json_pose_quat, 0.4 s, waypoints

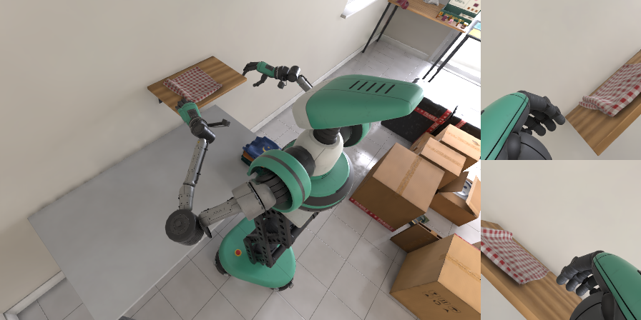R 522 -246 460, 55 23 -80, 74 31 60, 62, tips 15 9 124, 21 85 126, 4 85 125, -13 86 122, -28 89 109. L 507 152 461, 57 -18 -80, -76 25 -60, 62, tips 15 -9 124, 21 -85 125, 4 -85 125, -13 -86 121, -28 -89 109. Base. Camera -132 616 1225, 35 -48 -80, -71 -70 11
{"right": {"position": [0.522, -0.246, 0.460], "rotation": [0.174, 0.526, 0.790, 0.263], "gripper": 0.062, "thumb": [0.015, 0.009, 0.124], "index": [0.021, 0.085, 0.126], "middle": [0.004, 0.085, 0.125], "ring": [-0.013, 0.086, 0.122], "little": [-0.028, 0.089, 0.109]}, "left": {"position": [0.507, 0.152, 0.461], "rotation": [0.188, -0.559, 0.767, -0.252], "gripper": 0.062, "thumb": [0.015, -0.009, 0.124], "index": [0.021, -0.085, 0.125], "middle": [0.004, -0.085, 0.125], "ring": [-0.013, -0.086, 0.121], "little": [-0.028, -0.089, 0.109]}, "base": [0.000, 0.000, 0.000]}

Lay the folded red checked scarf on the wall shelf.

{"right": {"position": [0.522, -0.247, 0.459], "rotation": [0.174, 0.526, 0.790, 0.262], "index": [0.021, 0.085, 0.125], "ring": [-0.013, 0.085, 0.122], "little": [-0.028, 0.088, 0.110]}, "left": {"position": [0.508, 0.152, 0.461], "rotation": [0.188, -0.560, 0.767, -0.252], "middle": [0.004, -0.086, 0.125], "little": [-0.028, -0.088, 0.109]}}
